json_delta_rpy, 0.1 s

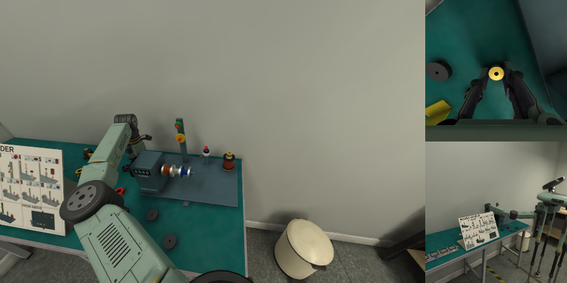R 726 452 23, 0 0 -100, -49 -87 0, 28. Base. Camera 243 12 553, 80 11 -58, 14 -99 0

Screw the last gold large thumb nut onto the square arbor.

{"arm": {"position": {"x": 0.0, "y": 0.0, "z": 9.0}, "grip": 0.15}}
